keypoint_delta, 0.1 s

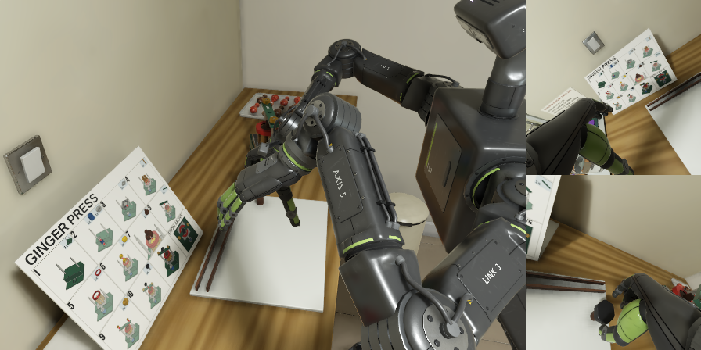R -16 639 977, -1 100 0, -77 0 64, 36, tips 15 12 124, 15 82 126, 6 43 74, -10 40 66, -22 39 60. L -8 429 534, 0 100 0, 99 0 -10, 96, tips 15 12 123, 21 -106 124, 4 -106 125, -13 -107 122, -28 -104 102. Base. Camera 736, -1 54 84, 100 1 0

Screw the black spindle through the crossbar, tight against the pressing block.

R499500502503499496496499502t500500500i500500500m500500500r500500500l500500500 L500500500 B500500500
